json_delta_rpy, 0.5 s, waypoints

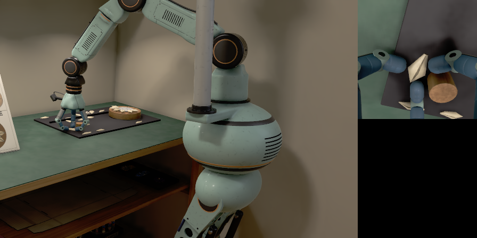R 519 227 9, 2 0 -100, -18 -98 -1, 30, tips 0 -23 133, 20 11 132, -20 11 133. Base. Camera -804 1252 518, 60 -76 -25, -77 -63 9

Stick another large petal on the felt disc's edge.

{"arm": {"position": {"x": 0.1, "y": 0.1, "z": -5.1}, "rotation": {"roll": 0.0, "pitch": -0.1, "yaw": 0.0}, "grip": 0.14, "thumb": {"thumb_x": 0.0, "thumb_y": 5.1, "thumb_z": -0.8}, "index": {"index_x": -4.0, "index_y": -3.0, "index_z": 0.0}, "middle": {"middle_x": 4.0, "middle_y": -1.9, "middle_z": -0.6}}, "base": {"forward": -0.2, "left": 0.0, "turn_left": 0.0}}
